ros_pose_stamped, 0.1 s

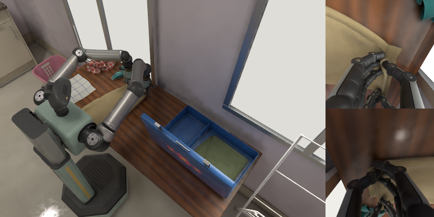R 645 -65 57, -5 6 -100, -100 -3 5, 1, tips 0 -5 142, 23 -5 143, 0 13 146, -23 -1 145. L 636 74 59, -2 -4 -100, 100 2 -2, 2, tips 0 14 143, 23 1 144, 0 -5 147, -23 5 144. Base. Camera -211 -920 1452, 47 37 -80, 62 -78 0
right_pose: {position: {x: 0.6447, y: -0.0648, z: 0.0566}, orientation: {x: -0.718, y: 0.695, z: 0.040, w: 0.006}}
right_gripper: {position: 0.0007}
right_thumb: {thumb_x: 0.0000, thumb_y: -0.0053, thumb_z: 0.1421}
right_index: {index_x: 0.0230, index_y: -0.0053, index_z: 0.1429}
right_middle: {middle_x: 0.0000, middle_y: 0.0131, middle_z: 0.1465}
right_ring: {ring_x: -0.0230, ring_y: -0.0012, ring_z: 0.1451}
left_pose: {position: {x: 0.6361, y: 0.0739, z: 0.0593}, orientation: {x: 0.701, y: 0.713, z: -0.023, w: 0.009}}
left_gripper: {position: 0.0021}
left_thumb: {thumb_x: 0.0000, thumb_y: 0.0144, thumb_z: 0.1435}
left_index: {index_x: 0.0230, index_y: 0.0014, index_z: 0.1440}
left_middle: {middle_x: 0.0000, middle_y: -0.0055, middle_z: 0.1471}
left_ring: {ring_x: -0.0230, ring_y: 0.0046, ring_z: 0.1445}
base: {forward: 0.0000, left: 0.0000, turn_left: 0.000}

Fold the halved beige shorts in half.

right_pose: {position: {x: 0.6472, y: -0.0656, z: 0.0479}, orientation: {x: -0.717, y: 0.696, z: 0.040, w: 0.006}}
right_gripper: {position: 0.0000}
right_thumb: {thumb_x: 0.0000, thumb_y: 0.0041, thumb_z: 0.1371}
right_index: {index_x: 0.0230, index_y: -0.0047, index_z: 0.1428}
right_middle: {middle_x: 0.0000, middle_y: 0.0036, middle_z: 0.1430}
right_ring: {ring_x: -0.0230, ring_y: -0.0063, ring_z: 0.1425}
left_pose: {position: {x: 0.6373, y: 0.0744, z: 0.0511}, orientation: {x: 0.700, y: 0.713, z: -0.023, w: 0.008}}
left_gripper: {position: 0.0000}
left_thumb: {thumb_x: 0.0000, thumb_y: 0.0018, thumb_z: 0.1377}
left_index: {index_x: 0.0230, index_y: 0.0044, index_z: 0.1425}
left_middle: {middle_x: 0.0000, middle_y: 0.0052, middle_z: 0.1426}
left_ring: {ring_x: -0.0230, ring_y: 0.0088, ring_z: 0.1427}
base: {forward: 0.0001, left: 0.0000, turn_left: 0.000}
